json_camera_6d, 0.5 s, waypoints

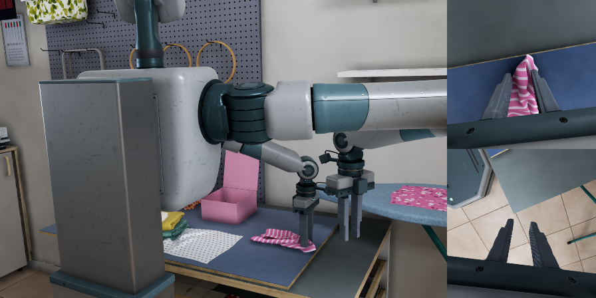R 337 226 1175, 4 98 20, 87 -13 47, 30. L 286 316 1512, 4 98 20, -51 19 -84, 36. Base. Camera 657, -4 -98 -20
{"right": {"position": [0.337, 0.226, 1.175], "rotation": [-0.487, -0.152, 0.860, 0.873, -0.132, 0.471], "gripper": 0.030}, "left": {"position": [0.286, 0.316, 1.512], "rotation": [0.857, 0.068, -0.511, -0.514, 0.188, -0.837], "gripper": 0.036}, "base": [0.000, 0.000, 0.000]}

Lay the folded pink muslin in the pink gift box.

{"right": {"position": [0.335, 0.221, 1.203], "rotation": [-0.386, -0.167, 0.907, 0.922, -0.112, 0.372], "gripper": 0.030}, "left": {"position": [0.283, 0.296, 1.508], "rotation": [0.857, 0.069, -0.511, -0.514, 0.187, -0.837], "gripper": 0.036}, "base": [0.000, 0.000, 0.000]}
